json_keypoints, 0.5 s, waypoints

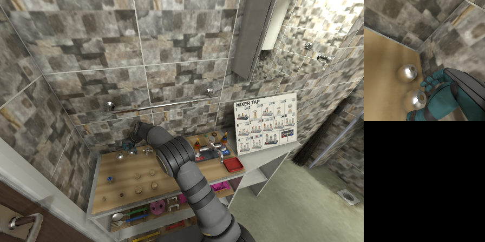R 591 269 44, 0 0 -100, 64 76 0, 52, tips 13 7 105, 20 71 106, 5 71 105. Camera 23 136 667, 75 -21 -63, -27 -96 0
{"arm": {"points": [590.7, 268.7, 163.7, 567.4, 241.1, 43.7, 613.8, 296.0, 43.6], "thumb": [12.6, 6.9, 104.9], "index": [20.3, 71.3, 105.5], "middle": [5.1, 71.5, 105.4]}}

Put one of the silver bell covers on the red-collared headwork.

{"arm": {"points": [591.2, 267.3, 147.6, 567.8, 240.0, 27.5, 613.9, 295.6, 27.7], "index": [20.3, 71.5, 105.5]}}
